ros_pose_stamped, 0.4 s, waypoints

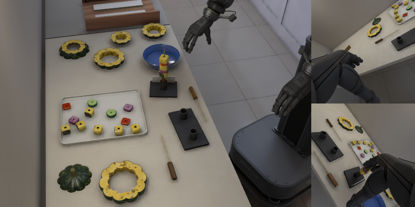R 511 -173 1009, -1 0 -100, 100 0 -1, 81, tips 13 -10 103, 18 89 104, 3 90 105, -11 90 102, -24 88 86. L 504 261 1053, 0 0 -100, -100 0 0, 81, tips 13 10 103, 18 -89 104, 3 -90 105, -11 -90 102, -24 -88 86. Base. Camera 1282 743 1850, -38 -61 -70, -85 53 0
right_pose: {position: {x: 0.5109, y: -0.1729, z: 1.0088}, orientation: {x: -0.707, y: -0.707, z: 0.002, w: 0.001}}
right_gripper: {position: 0.0806}
right_thumb: {thumb_x: 0.0125, thumb_y: -0.0104, thumb_z: 0.1033}
right_index: {index_x: 0.0178, index_y: 0.0890, index_z: 0.1043}
right_middle: {middle_x: 0.0033, middle_y: 0.0896, middle_z: 0.1053}
right_ring: {ring_x: -0.0106, ring_y: 0.0899, ring_z: 0.1022}
right_little: {little_x: -0.0237, little_y: 0.0878, little_z: 0.0858}
left_pose: {position: {x: 0.5045, y: 0.2609, z: 1.0527}, orientation: {x: 0.707, y: -0.707, z: -0.001, w: 0.002}}
left_gripper: {position: 0.0806}
left_thumb: {thumb_x: 0.0127, thumb_y: 0.0104, thumb_z: 0.1033}
left_index: {index_x: 0.0177, index_y: -0.0890, index_z: 0.1043}
left_middle: {middle_x: 0.0034, middle_y: -0.0895, middle_z: 0.1052}
left_ring: {ring_x: -0.0105, ring_y: -0.0901, ring_z: 0.1021}
left_little: {little_x: -0.0236, little_y: -0.0879, little_z: 0.0857}
base: {forward: 0.0000, left: 0.0000, turn_left: 0.000}

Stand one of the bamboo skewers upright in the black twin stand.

right_pose: {position: {x: 0.5078, y: -0.1735, z: 1.0102}, orientation: {x: -0.707, y: -0.707, z: 0.002, w: 0.001}}
left_pose: {position: {x: 0.5013, y: 0.2602, z: 1.0544}, orientation: {x: 0.707, y: -0.707, z: -0.001, w: 0.002}}
base: {forward: 0.0135, left: 0.0035, turn_left: 0.015}
